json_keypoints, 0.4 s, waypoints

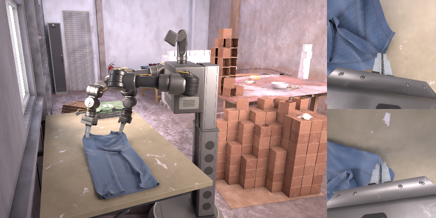R 654 -8 869, 22 24 -95, 67 -74 -3, 4. L 442 -49 869, 32 -7 -95, -30 -95 -3, 3. Base. Camera 401 1550 1467, -14 -95 -27, -99 15 0
{"right": {"points": [628.3, -36.5, 982.1, 646.4, 1.3, 869.0, 662.5, -16.4, 868.2]}, "left": {"points": [404.5, -40.3, 982.7, 438.9, -60.0, 868.8, 446.0, -37.8, 869.5]}, "base": [0.0, 0.0, 0.000]}

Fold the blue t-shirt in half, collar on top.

{"right": {"points": [623.6, -16.0, 1013.8, 643.3, 19.0, 900.2, 657.4, 3.1, 899.7]}, "left": {"points": [399.6, -20.5, 1014.3, 434.8, -39.6, 900.8, 440.8, -20.2, 901.2]}}
